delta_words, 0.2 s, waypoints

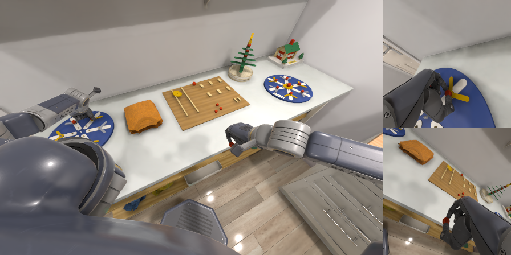R 160 448 250, 0 100 0, -34 0 94, 5, tips 18 32 107, 18 60 108, 6 46 63, -10 43 56, -22 42 51. L -576 561 480, 0 100 0, 91 0 -41, 5, tips 18 -32 107, 18 -60 108, 7 -44 66, -10 -42 59, -21 -41 53. Base. Head 20 53. Camera 581, 0 80 60, 100 0 0

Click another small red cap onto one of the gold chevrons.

R right 0 close 5t500503498i501494496m500500500r500500500l501500500 L down 6 close 5t500493496i502510495m500500498r500499498l500500499 B500500500 E499500
